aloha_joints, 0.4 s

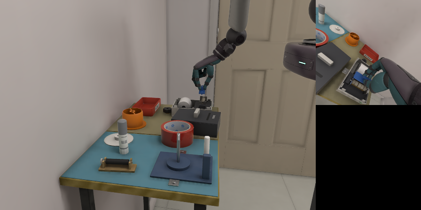R joints 28 46 -21 125 -54 -43 28, 395 -230 125, 5 0 -100, 99 -14 5, 2, tips 15 36 124, 25 53 126, 6 54 125, -10 42 57, -22 41 52. Torso joints 897. Camera 484 795 387, 9 -94 -32, -100 -9 -2
[0.493, 0.809, -0.359, 2.181, -0.949, -0.743, 0.480, 0.02, 0.015, 0.036, 0.124, 0.025, 0.053, 0.126, 0.006, 0.054, 0.125, -0.010, 0.042, 0.057, -0.022, 0.041, 0.052, 0.897]

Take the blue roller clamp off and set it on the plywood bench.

[0.386, 0.721, -0.125, 1.989, -1.302, -0.255, 1.036, 0.00, 0.020, 0.070, 0.106, 0.019, 0.035, 0.117, 0.004, 0.037, 0.115, -0.010, 0.042, 0.056, -0.022, 0.041, 0.051, 0.897]
